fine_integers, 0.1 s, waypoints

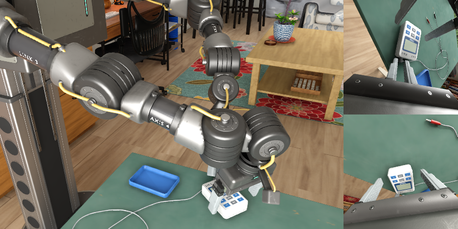R 674 -177 837, -21 16 -96, -61 -79 0, 102. L 607 -95 829, 14 -60 -79, -56 -71 44, 17. Camera 766 -719 1343, -36 80 -48, 91 41 0
67421,-17661,83665,-28693,9706,3870,10212,60679,-9450,82881,24359,-6863,4173,1729

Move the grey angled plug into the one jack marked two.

67864,-17990,89606,-28592,9719,3991,11000,60231,-7352,85701,24386,-6886,4209,1729
